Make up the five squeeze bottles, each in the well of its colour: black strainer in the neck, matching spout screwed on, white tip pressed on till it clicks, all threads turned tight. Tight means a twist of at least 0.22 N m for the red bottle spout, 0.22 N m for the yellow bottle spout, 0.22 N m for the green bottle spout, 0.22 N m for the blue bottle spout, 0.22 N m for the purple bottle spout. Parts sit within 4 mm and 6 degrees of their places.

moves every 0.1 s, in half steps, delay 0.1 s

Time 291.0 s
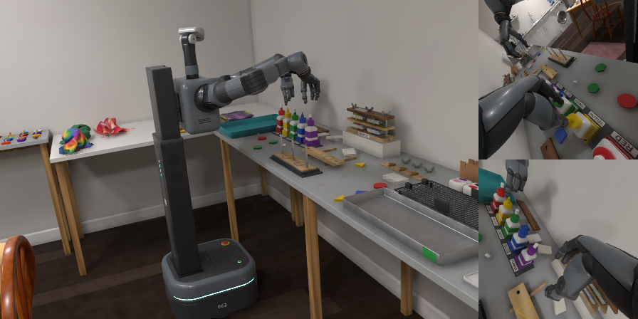C517 R573599796501600500566499575060t516508624i527584625m506585625r487540567e506560703 L553618888501600500494500600022t517479627i527419628m506462601r487459563e469589919

Lt501519496
Lm500498497
Lt500504499m500498497
Re503512503 Lt500499500i500505501e504510500
L497500493497504499500t500493501i499512501
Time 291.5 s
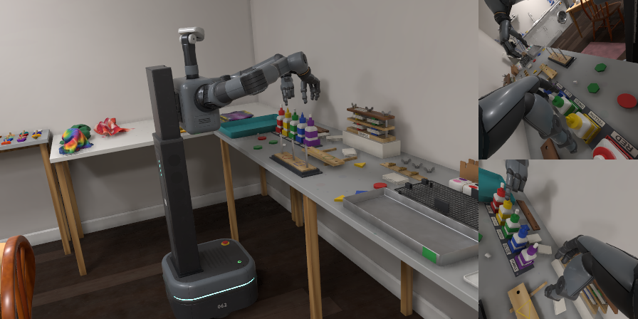C517 R573599796501600500566499575060t516508624i527584625m506585625r487540567e506560703 L553618888501600500494500600070t517512622i529395623m506457576r487460566e469589919

L493498483494506496500t500487501i499516501
L486496469491510489500t500487501i499514500
L477498458487516484500i499513500
L476502456487516484500i499513500
L481506460487514486500t500497498i499513500
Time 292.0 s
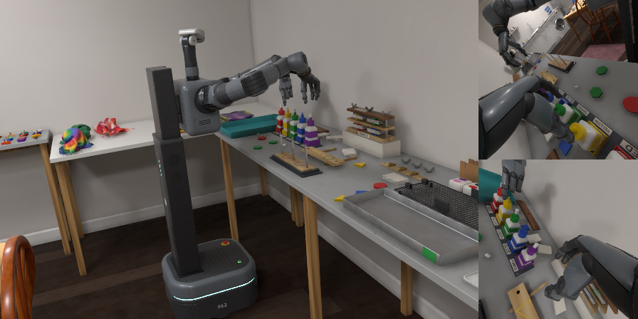C517 R573599796501600500566499575060t516508624i527584625m506585625r487540567e506562703 L551617881508599493502507600046t517498625i527414625m506456575r487460566e467593921

L483514461488514488500t500492499i499512500
L483520461488514488500t500488500i499511500
L482532458489514485500t500488500i500504500
L479546457488516483500t500489500i500504500e476536504
L476560449487518480500t500491500i500502500e470544502
